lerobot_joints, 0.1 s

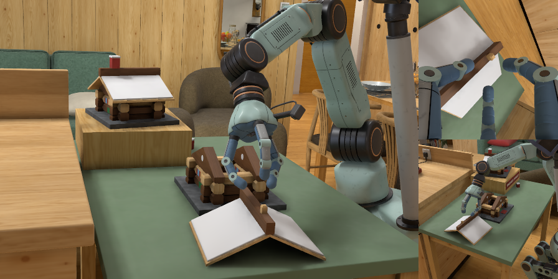R joints -45 12 88 29 48 -9, 375 486 126, -5 64 -77, 83 46 32, 46, tips 0 -31 147, 27 16 147, -27 16 146. Torso joints 14. Base. Camera 586 1374 426, -13 -96 -25, -99 12 6
{"j1.pos": -44.8, "j2.pos": 12.3, "j3.pos": 88.1, "j4.pos": 28.8, "j5.pos": 47.6, "j6.pos": -8.7, "grip.pos": 32, "thumb_x.pos": 0.0, "thumb_y.pos": -30.8, "thumb_z.pos": 146.6, "index_x.pos": 27.2, "index_y.pos": 15.6, "index_z.pos": 146.7, "middle_x.pos": -26.7, "middle_y.pos": 15.6, "middle_z.pos": 146.5, "t1.pos": 14.0, "forward.pos": 0.0, "left.pos": 0.0, "turn_left.pos": 0.0}

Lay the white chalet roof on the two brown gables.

{"j1.pos": -44.7, "j2.pos": 12.4, "j3.pos": 88.5, "j4.pos": 29.1, "j5.pos": 47.2, "j6.pos": -9.2, "grip.pos": 32, "thumb_x.pos": 0.0, "thumb_y.pos": -30.9, "thumb_z.pos": 146.6, "index_x.pos": 27.1, "index_y.pos": 15.3, "index_z.pos": 146.4, "middle_x.pos": -26.4, "middle_y.pos": 15.4, "middle_z.pos": 146.6, "t1.pos": 14.0, "forward.pos": 0.0, "left.pos": 0.0, "turn_left.pos": 0.0}
